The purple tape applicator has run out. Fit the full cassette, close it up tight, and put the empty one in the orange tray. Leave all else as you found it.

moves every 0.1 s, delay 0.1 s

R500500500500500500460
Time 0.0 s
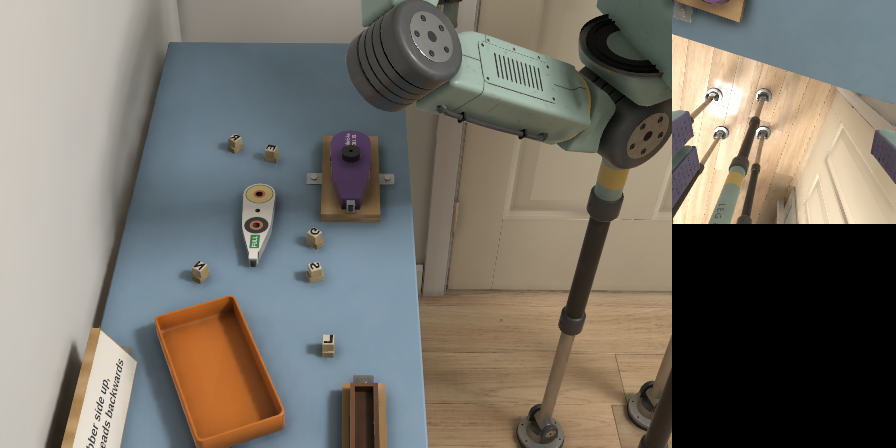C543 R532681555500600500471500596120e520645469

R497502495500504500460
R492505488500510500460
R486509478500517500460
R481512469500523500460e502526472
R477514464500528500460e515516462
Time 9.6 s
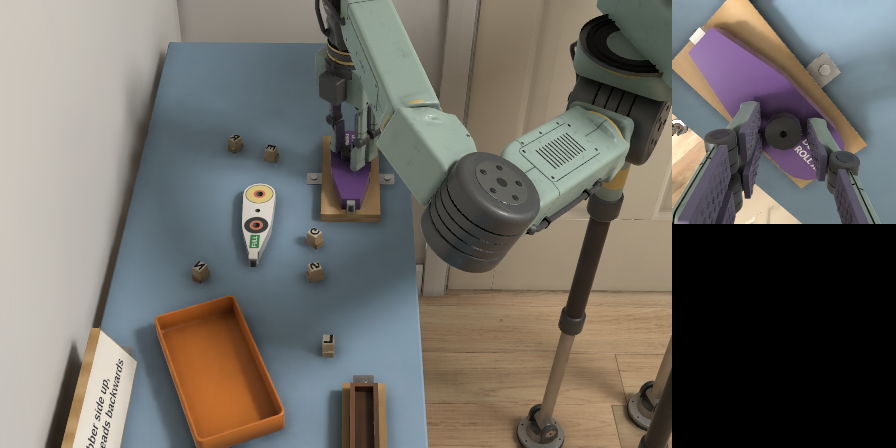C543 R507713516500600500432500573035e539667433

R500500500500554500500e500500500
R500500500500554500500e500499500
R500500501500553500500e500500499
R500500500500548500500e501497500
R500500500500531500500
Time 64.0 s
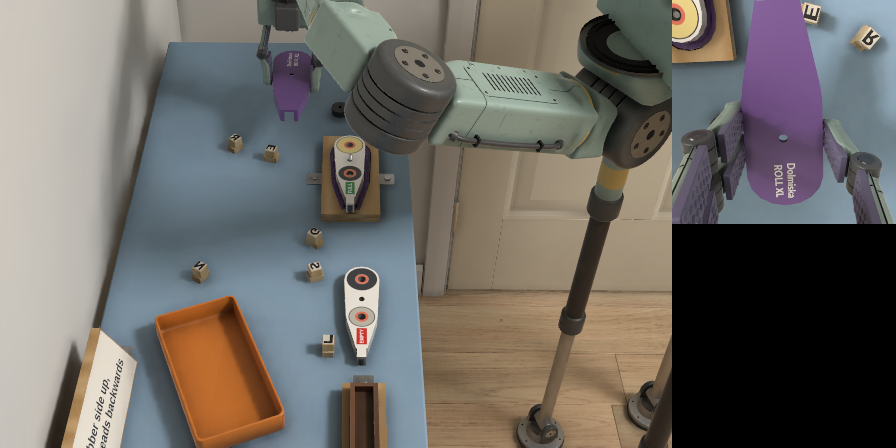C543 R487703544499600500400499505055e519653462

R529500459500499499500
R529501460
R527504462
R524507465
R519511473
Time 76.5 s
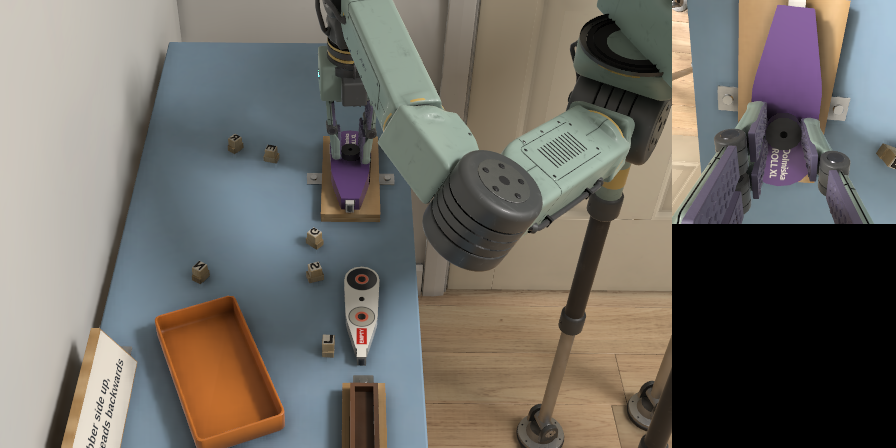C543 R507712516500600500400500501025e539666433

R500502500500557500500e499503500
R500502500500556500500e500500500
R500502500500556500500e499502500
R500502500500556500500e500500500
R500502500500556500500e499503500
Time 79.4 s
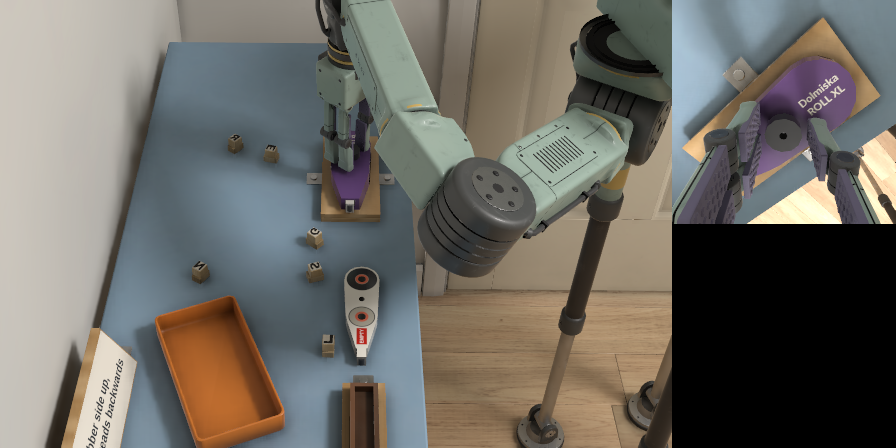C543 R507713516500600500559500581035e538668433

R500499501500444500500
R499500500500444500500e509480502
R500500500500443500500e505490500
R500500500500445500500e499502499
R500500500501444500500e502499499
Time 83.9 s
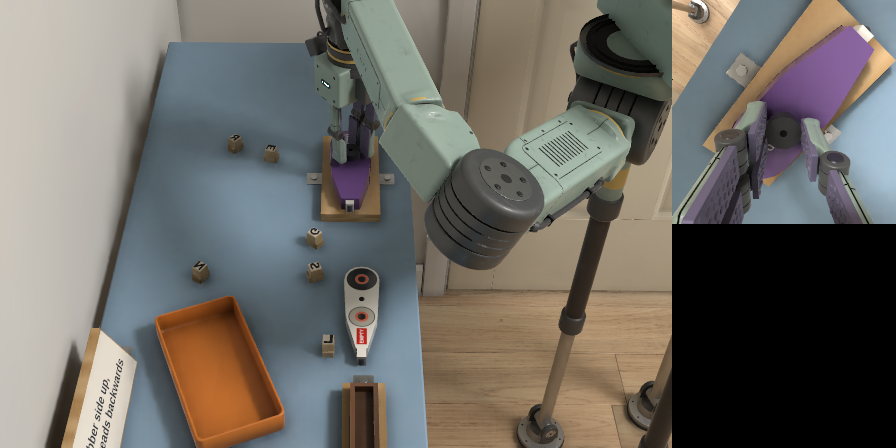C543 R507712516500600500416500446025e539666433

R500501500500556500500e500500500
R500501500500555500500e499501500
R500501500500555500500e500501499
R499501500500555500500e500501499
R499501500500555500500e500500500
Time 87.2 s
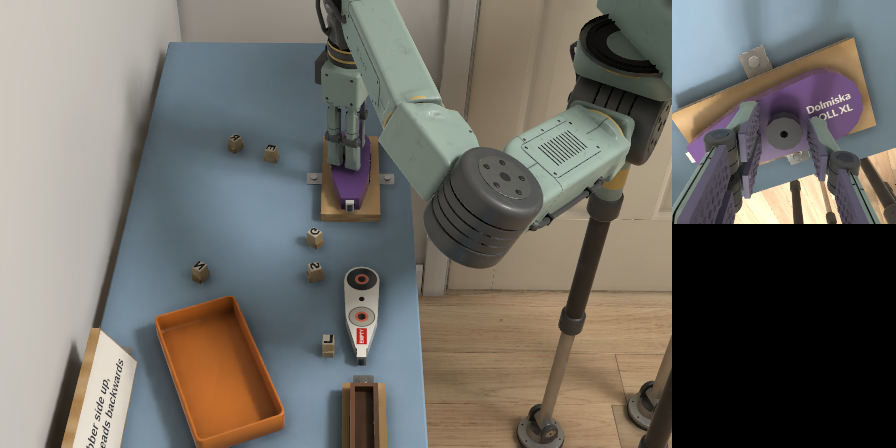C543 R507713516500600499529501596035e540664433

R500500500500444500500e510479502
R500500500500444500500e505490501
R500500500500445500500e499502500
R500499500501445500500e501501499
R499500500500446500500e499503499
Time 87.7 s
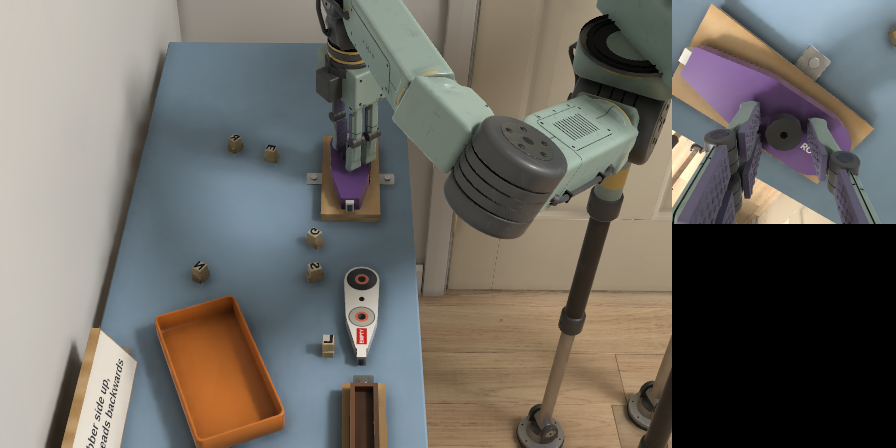C543 R507713516500600500433500574035e543656434

R500500500500445499500e499502500
R500500500500444500500e499502500
R500500499500444500500e502497500
R500500500500446500500e501498500
R500500500500444500500e499502500
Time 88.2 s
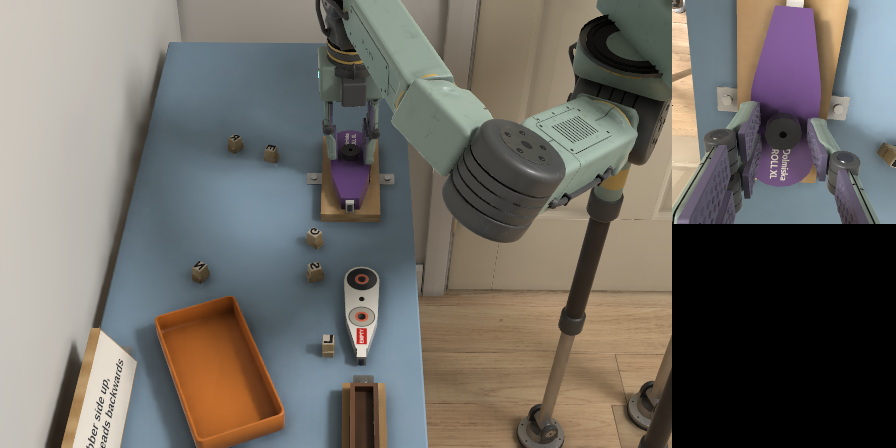C543 R507712516500600500402500482035e544656433

R500500500500444500500e500500500
R500500500500444500500e499502499
R500500500500445500500e502497500
R500500500500445500500e501499500
R500500500500444500500e500500500
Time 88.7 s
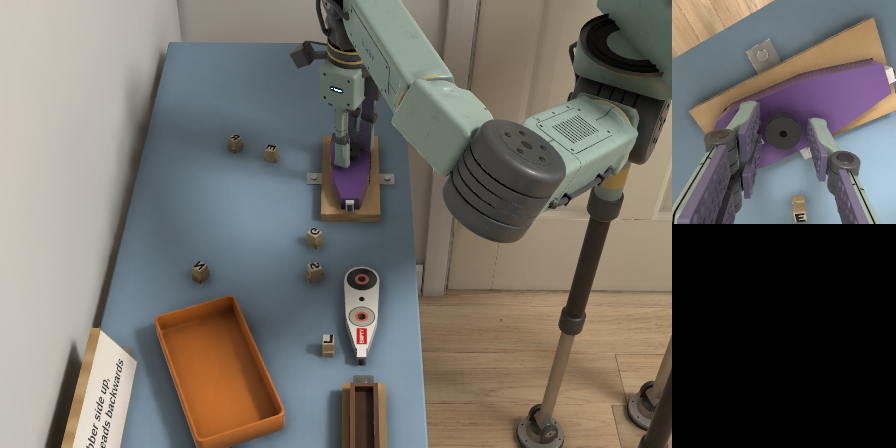C543 R507712516500600500464500407035e544656433

R500500500500445500500e499501500
R501500500500445499500e499503499
R501500500500445499500e501498500
R500500500500444500500e501498500
R500500500500450500500e501498500
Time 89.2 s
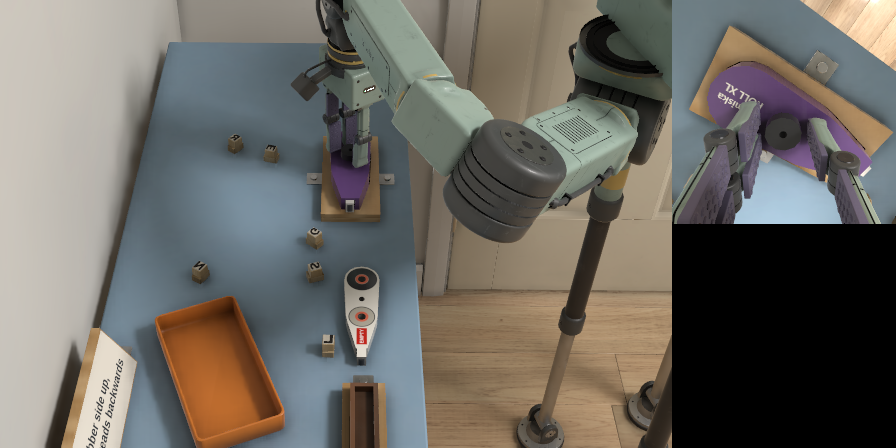C543 R507712516500600500562500421035e544656433

R500500500500470500500
R500500500500490500500
hold
hold
R500500500500500500485
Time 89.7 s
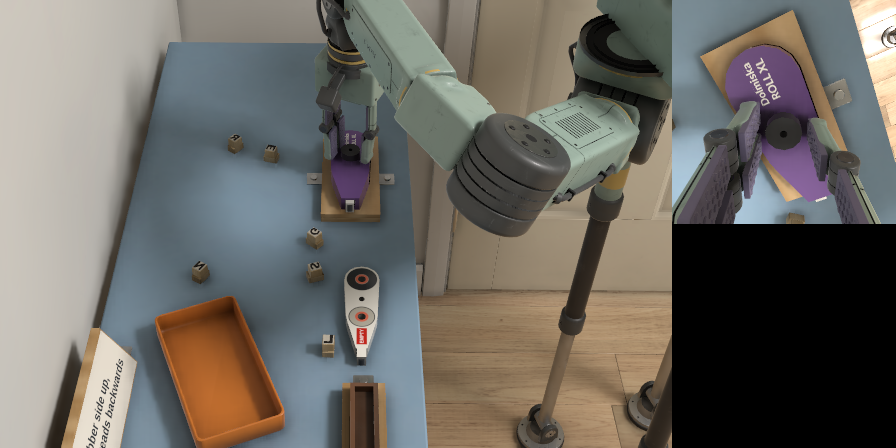C543 R507712516500600500591500458035e544655433

hold
hold
hold
hold
hold
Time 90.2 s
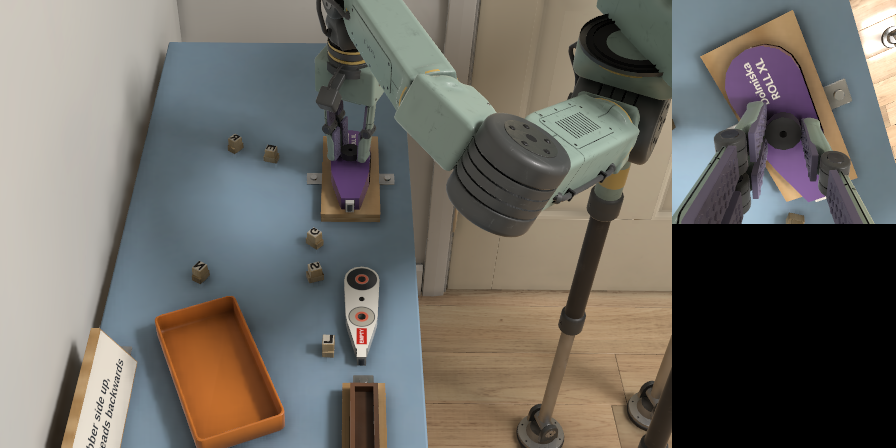C543 R507712516500600500591500458025e544655433

R500500500500506500500
R500500500500525500500
R500500500500544500500e490523497
R500500500500553500500
R499500500500555500500
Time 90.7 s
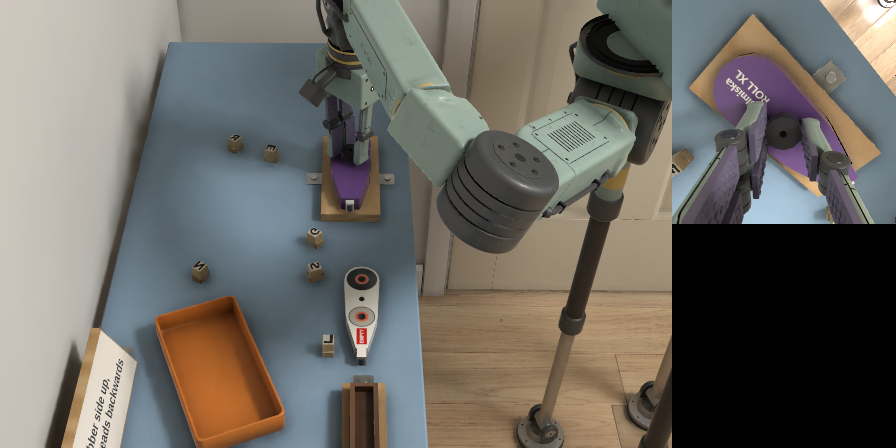C543 R507712516500600500564500423025e542660433

R499500500500556500500e494514499
R500500500500556500500e497508499
R500500500500555501500e500502499
R500500500500555500500e499502500
R500501500500555500500e501498500
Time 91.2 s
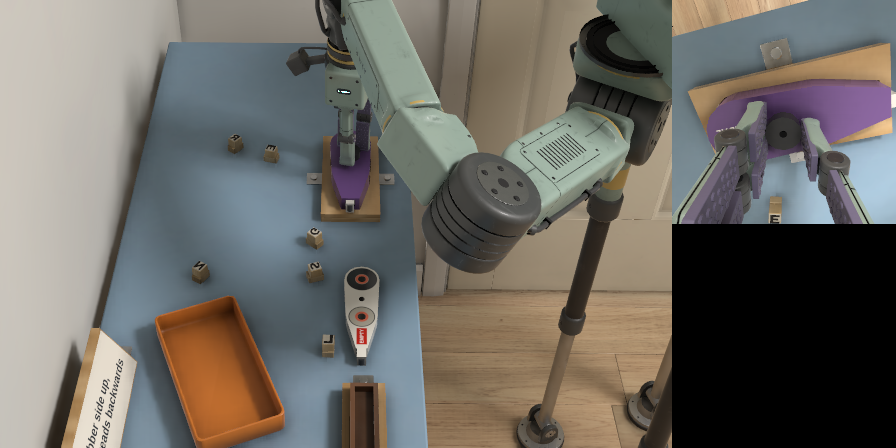C543 R507712516500600500467500406025e539667433

R499501500500556500500e500499500
R499501500500555500500e502496499
R500501500500556500500e499502500
R500501500500554500500e501499499
R500501500500556500500e499502500
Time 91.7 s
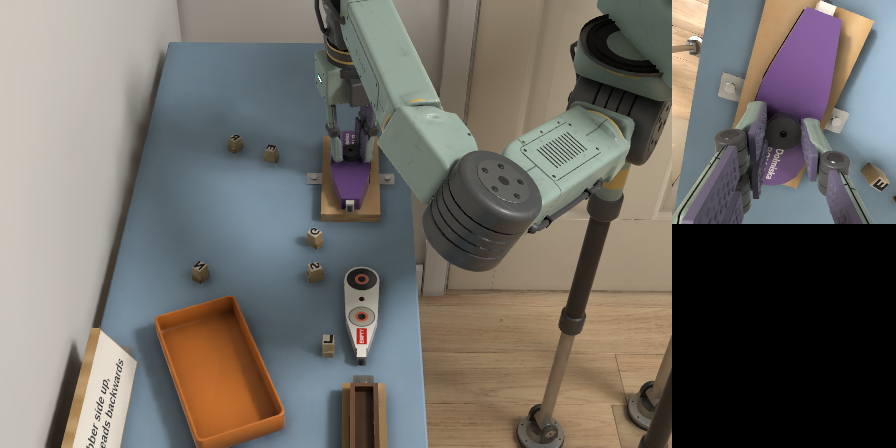C543 R507712516500600500402500479025e539667433

R500501500500555500500e501498500
R500501500500555500500e499504499
R500501500500555500500e500500500
R500501500501555500500e499503501
R500501500500556500500e501498500
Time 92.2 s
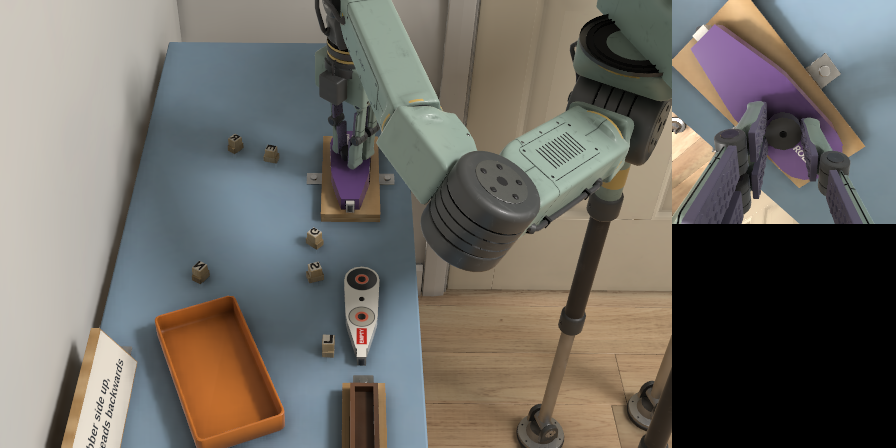C543 R507713516500600500431500572025e539667433

R500501500500556500500e499502500
R500501500500556500500e501499499
R500501500500555500500e499503500
R500501500500556500500e501499499
R500501500501556500500e499504500
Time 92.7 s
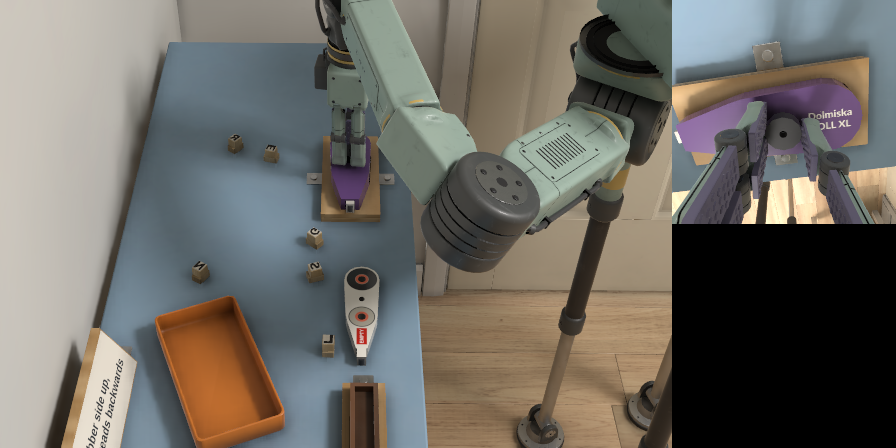C543 R507713516500600500526500597025e538667433

R500501500501556500500
R500501500500550500500
R500501500500530500500
R500501500500510500500
hold
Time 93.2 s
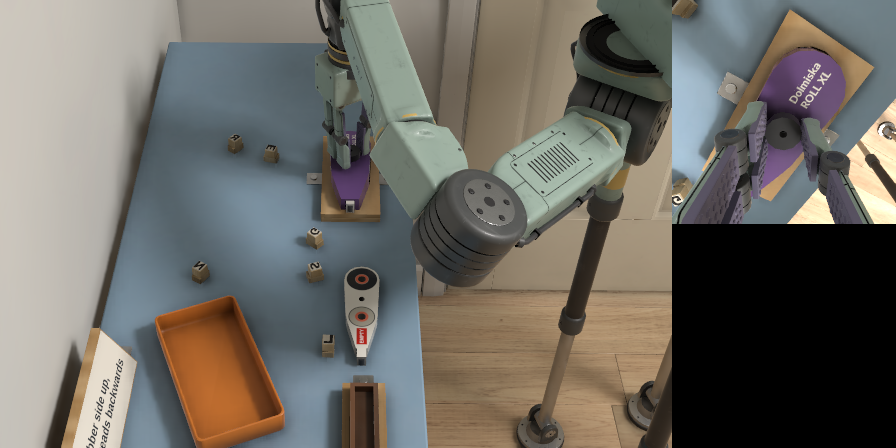C543 R507713516500600500586500550025e536673433

hold
R500501500500500500510
hold
hold
hold
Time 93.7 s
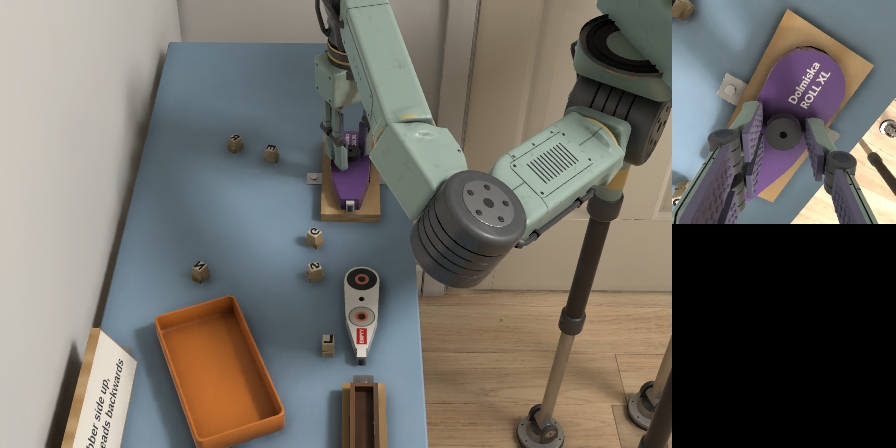C543 R507713516500600500587500549035e536673433

R500500500500494500500
R499500501500475500500
R499500501500455500500
R500499500500445500500
R500499500500444500500e512474499
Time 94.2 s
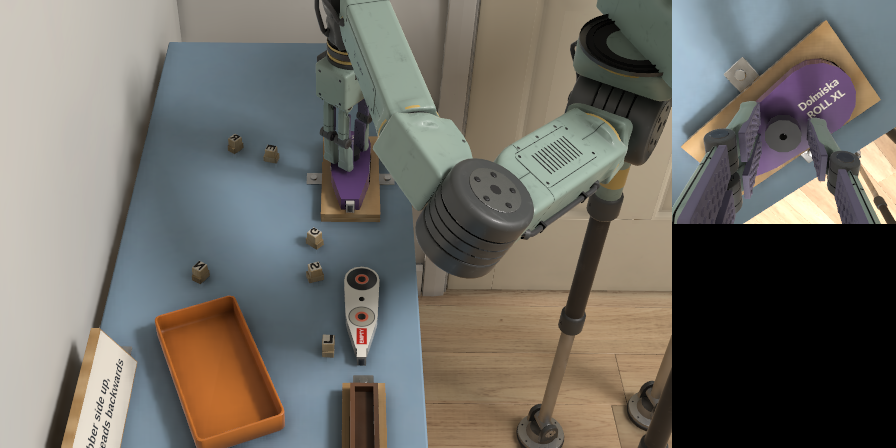C543 R507713516500600500556500583035e537669433

R500500500500445500500
R500500500500444500500
R500500500501445500500e508486500
R500500500501445500500e505491501
R499500500500444500500e501498500
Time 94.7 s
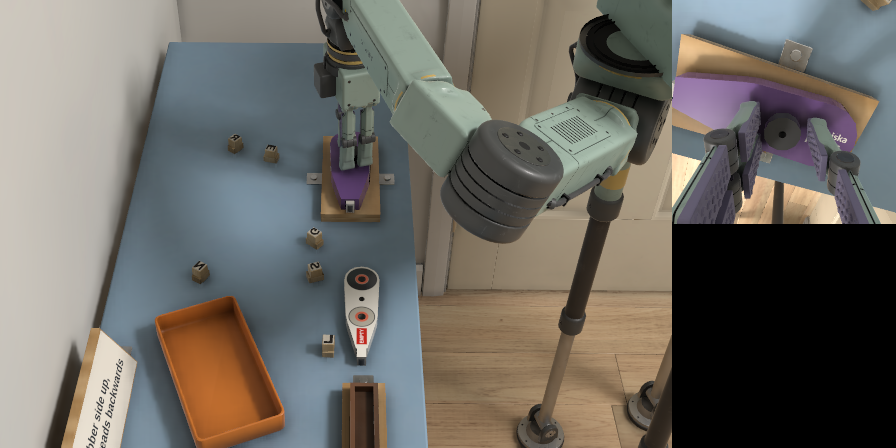C543 R507713516500600500459500591035e543657433

R499500500500444500500e501498500
R500500500500445500500e499503499
R500500499500445500500e500502499
R500500500500445500500e500502499
R500500500500445500500e501498500
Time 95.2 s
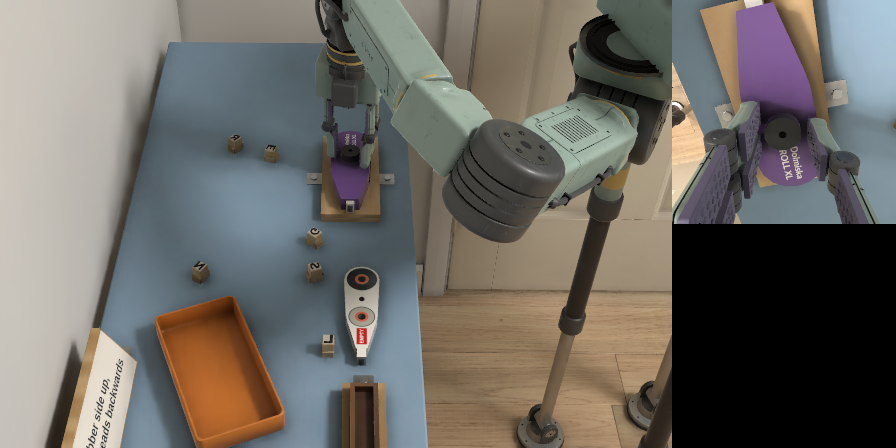C543 R506713516500600500401500512035e543657433

R500500500500445500500e501498500
R500500499500444500500e500501500
R500500500500445500500e500500500
R500500500500445500500e499503499
R500500500500444500500e502497500
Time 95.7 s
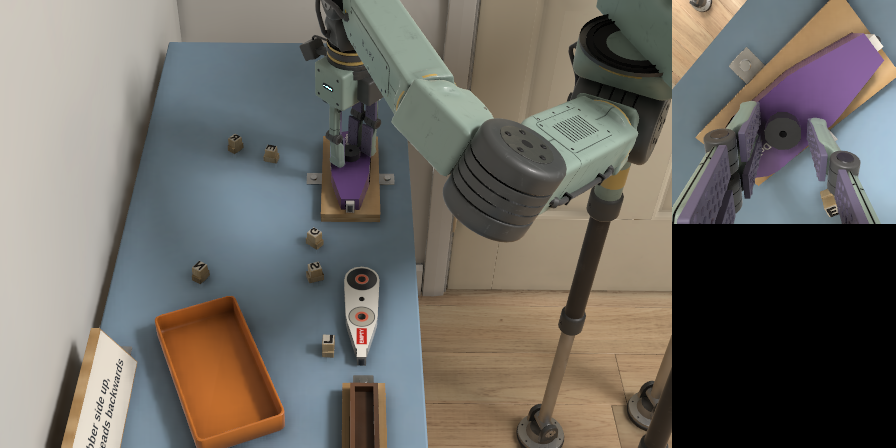C543 R507713516500600500438500421035e543656433

R500500500500445500500e501499500
R500500500500444499500e500500500
R500500500500444499500e500501498
R500500500500444500500e499503499
R501500500500444500500e501499500
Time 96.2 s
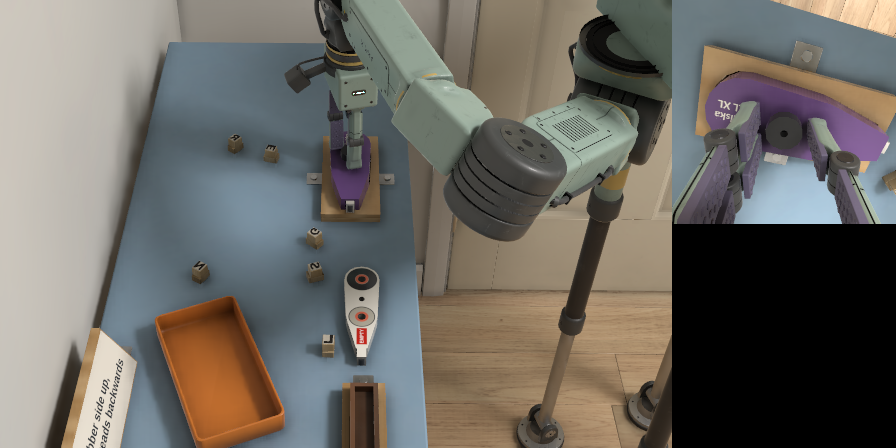C543 R506713516500600500535500406035e544656433

R501500500500444500500e501499500
R500500500500450500500e501497501
R500500500500470500500
R500500500
hold
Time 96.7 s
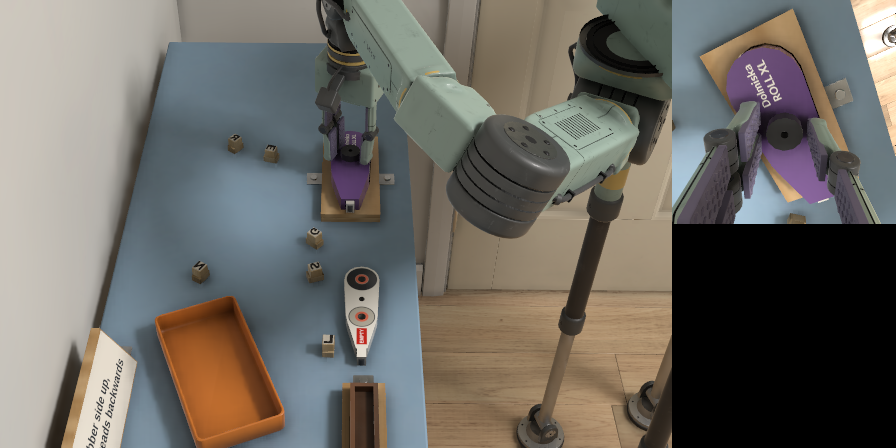C543 R507713516500600500591500459035e544655433

R500500500500500500500
hold
R500500500500500500485
hold
hold
hold
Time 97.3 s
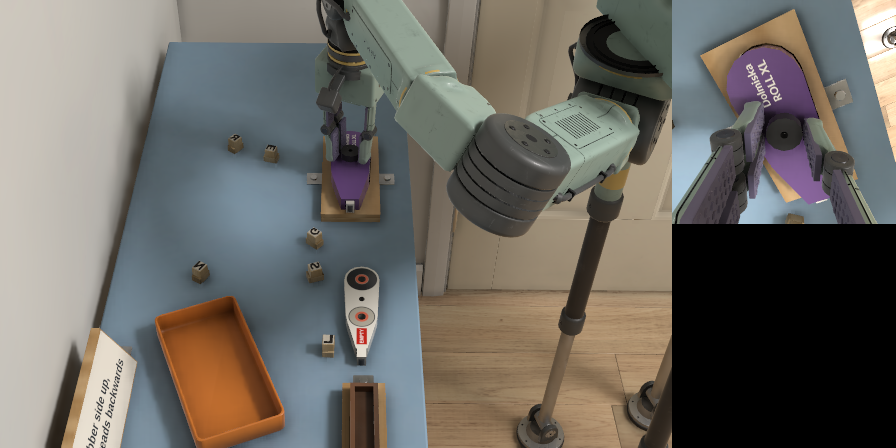C543 R507713516500600500591500459026e544655433

hold
hold
R500500500500505500500
R500500500500525500500
R500500500500545500500e489524497
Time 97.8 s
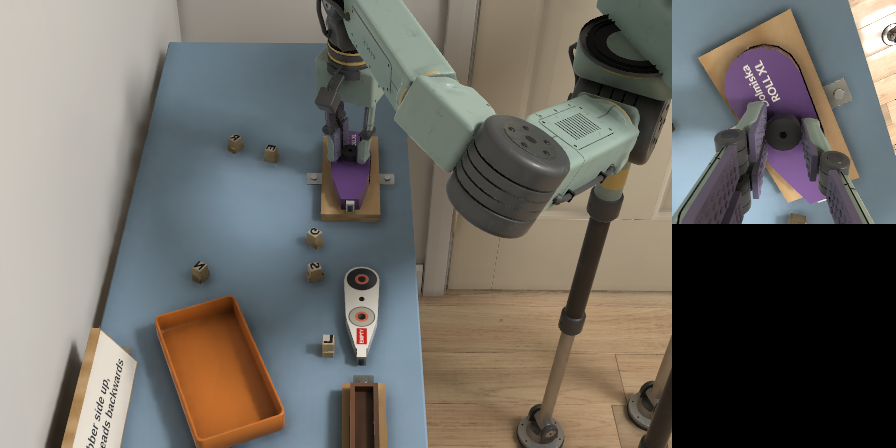C543 R507713516500600500588500452025e544655433

R499500500500553500500
R499500500500556500500
R500500500500555500500e495513499
R500500500500556500500e497507500
R500500500500556500500e500500500
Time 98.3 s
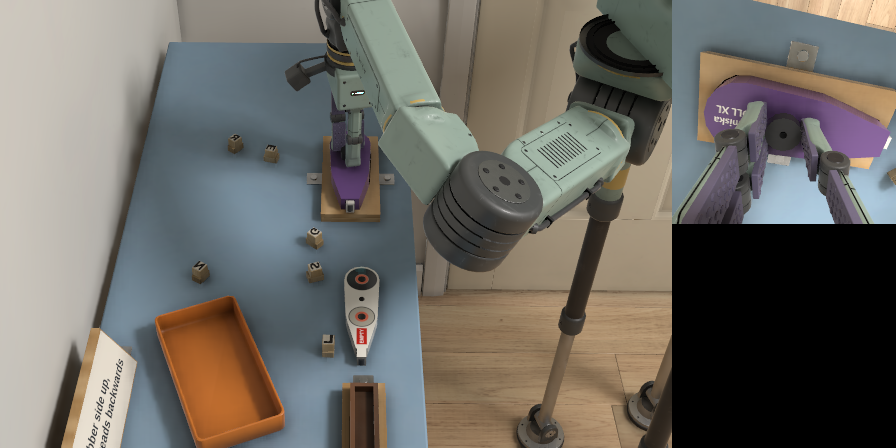C543 R507713516500600500508500400025e539666433

R499500500500556500500e499501500
R499500500500555500500e500499500
R500500500500555500500e499502500
R500500500500556500500e500499500
R500500500500556500500e499502500
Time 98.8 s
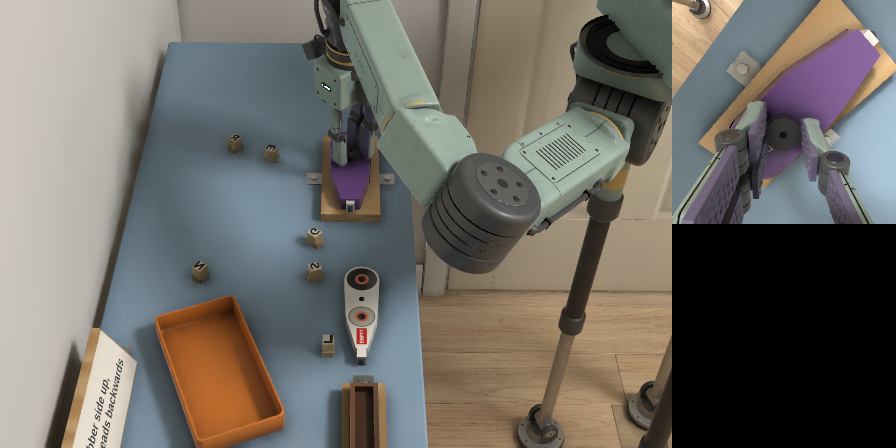C543 R507713516500600500419500442025e539667433

R500500500500555500500e500499500
R500500500500556500500e499502500
R500500500501556500500e502498499
R500500500500555500500e500500500
R500500500500555500500e501496500
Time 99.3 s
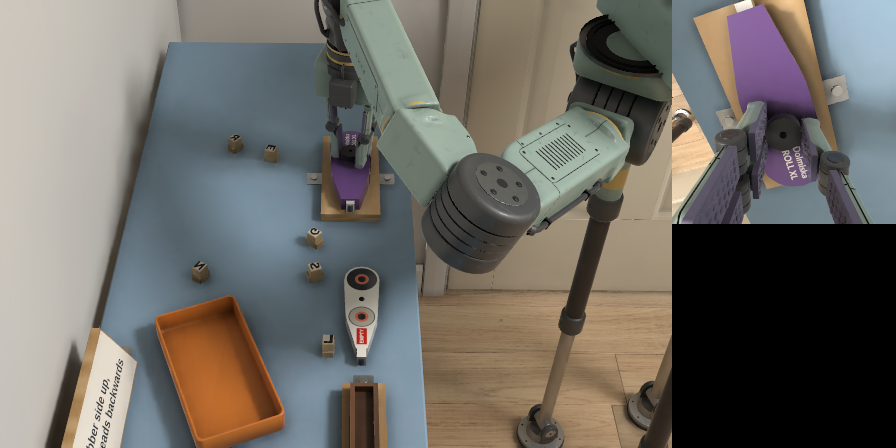C543 R507713516500600500408500538025e539667433

R500500500500556500500e499501500
R500500500500555500500e501497500
R500501500500556500500e499502500
R500500500500555500500e501499499
R500500500500555500500e499502500
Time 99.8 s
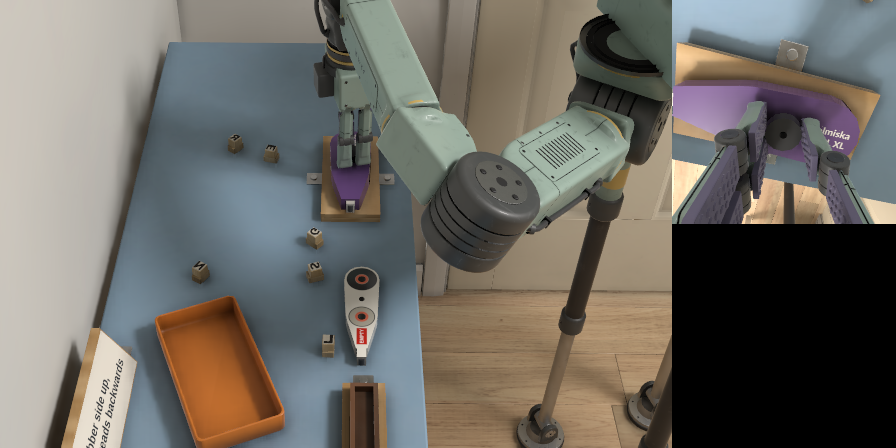C543 R507713516500600500486500599025e538667433

R500500500501555500500e502499499
R500501500501553500500e500503499
R500501500500539500500
R500501500500526500500
R500501500500519500500
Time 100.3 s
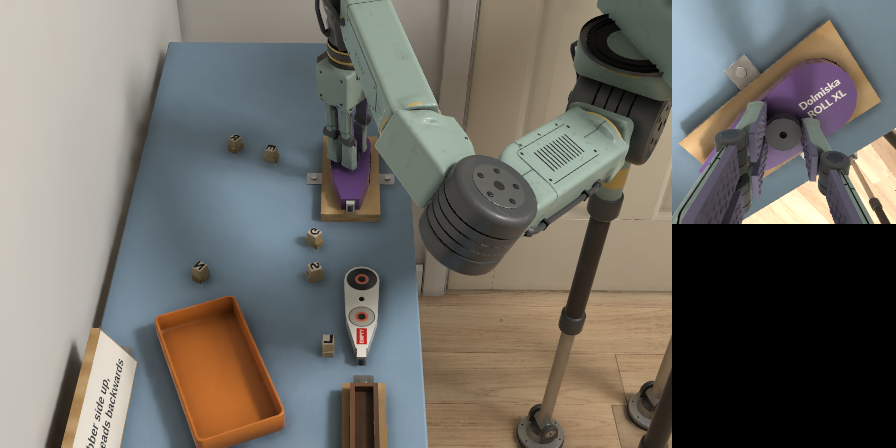C543 R507713516500600500566500575025e538668433

R500501500500518500500
R500501500501519500500
R500501500501517500500
R500501500500509500500
R500501500500503500500
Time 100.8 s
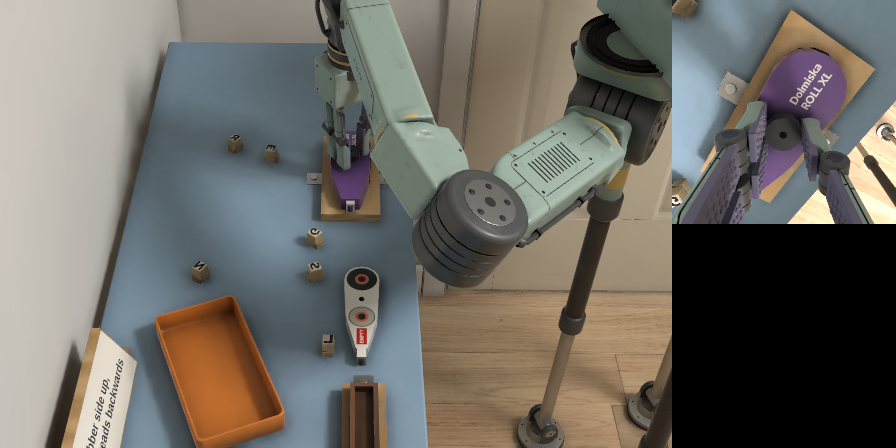C543 R507713516500600500586500550025e536673433

hold
hold
R500501500500500500510
hold
hold
hold
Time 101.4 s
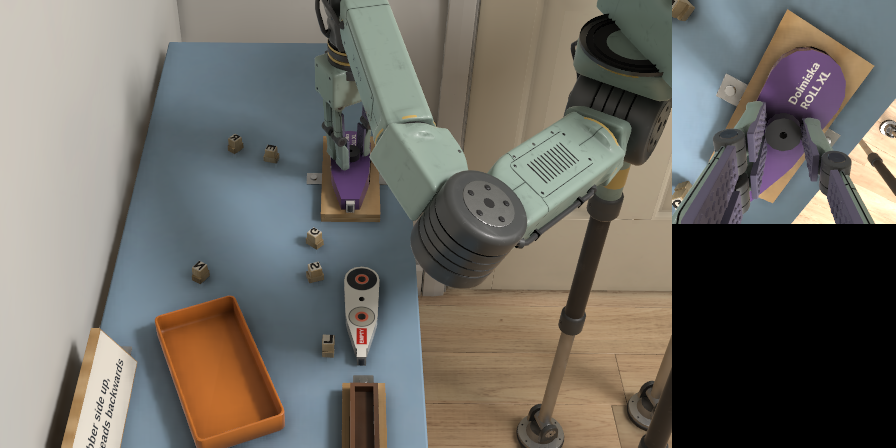C543 R507713516500600500587500549029e536673433

R500499500500494500500
R499499500500474500500
R499500500500455500500
R500500500500447500500
R500500500500444500500e511473501
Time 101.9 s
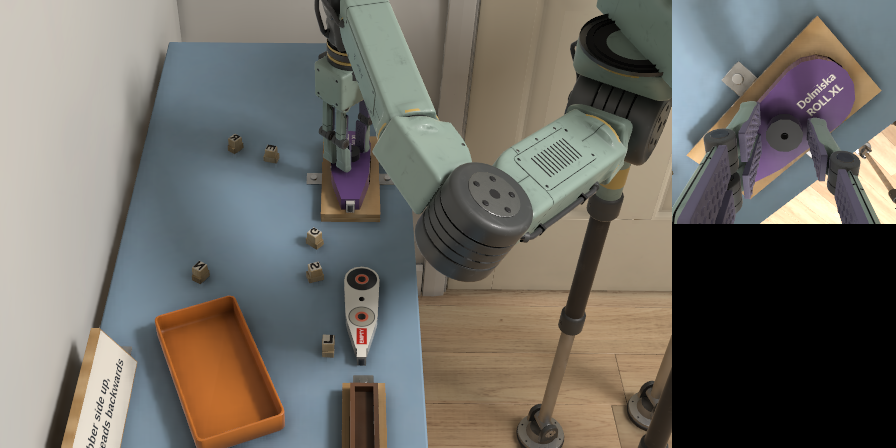C543 R507713516500600500565500576035e538669433

R500499500500443500500
R500499500500444500500
R500500500500445500500e507486501
R500500500501444500500e504493501
R499500500501444500500e500502499
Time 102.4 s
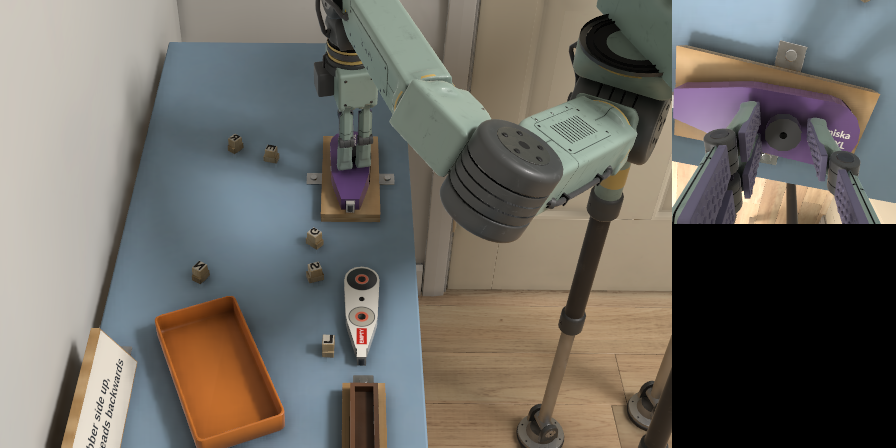C543 R507713516500600499468501595035e543657434

R500500500500445500500e501498500
R500500500500445500500e500500501
R500500500500445500500e500500500
R500500500500444500500e499501500
R500500500500444500500e499502500
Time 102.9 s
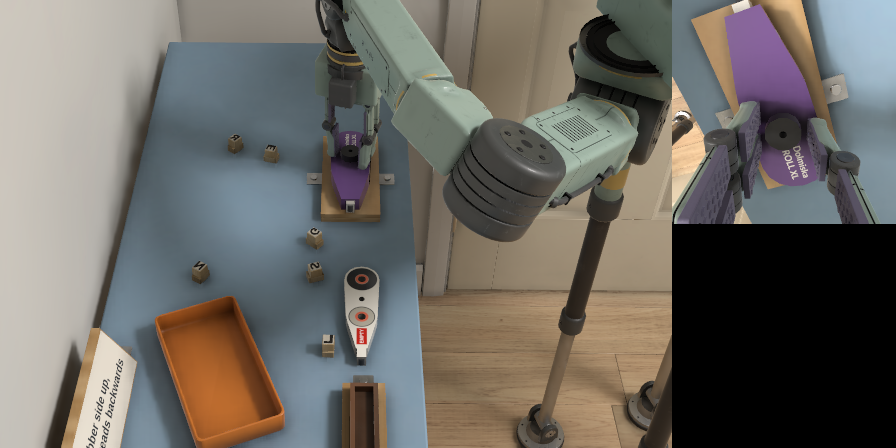C543 R507713516500600500402500521035e543656433

R500500500500445500500e501499500
R500500500500444500500e501499500
R500500500500443500500e502497500
R500500500500444500500e499502499
R500499499500445499500e499502499
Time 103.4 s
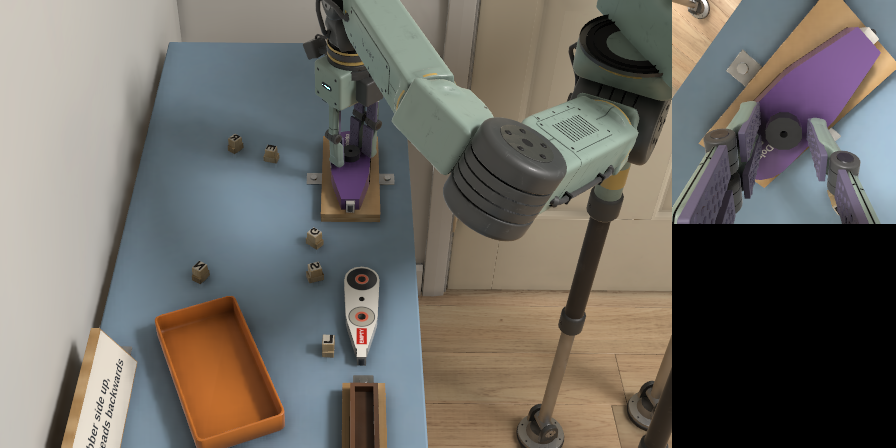C543 R507713516500600500433500426035e544656434

R500500500500444500500e500501499
R500500500500445500500e499503500
R500500500500445500500e501499500
R500500500500444500500e501499500
R501500500500444500500e502496501
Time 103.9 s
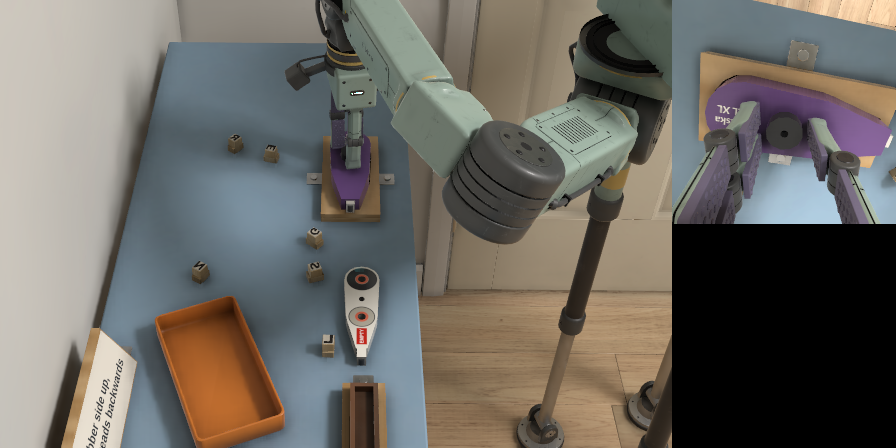C543 R507713516500600500528500404035e543657433

R500500500500443500500e499501500
R500500500500448500500e501497501
R500500500500469500500
hold
hold
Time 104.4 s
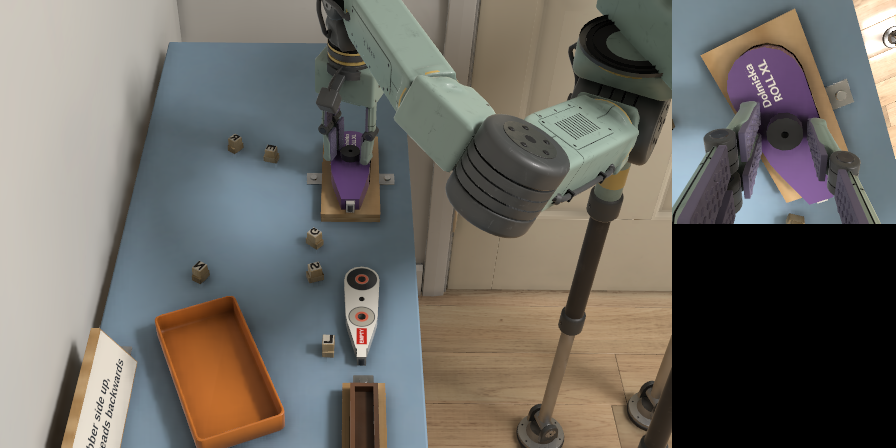C543 R507713516499600500592501461035e544655434

R500500500500500499478
hold
hold
hold
hold
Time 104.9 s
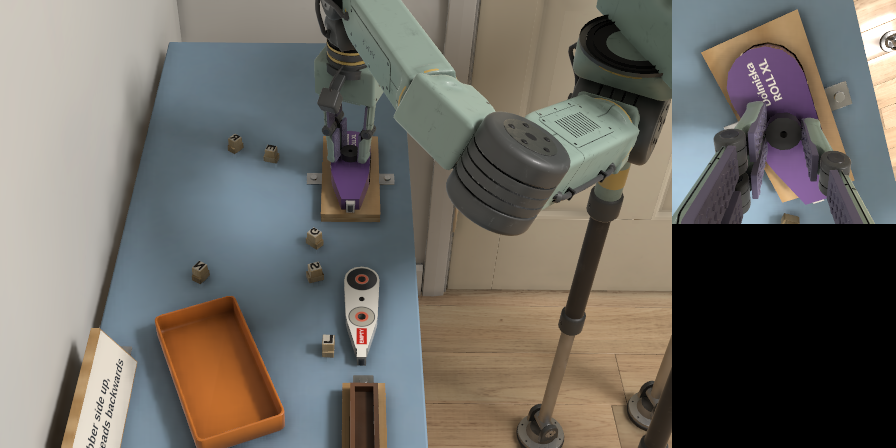C543 R507713516500600500592500462026e544655434

hold
hold
R500500500500513500500
R500500500500534501500
R500500500501548501500
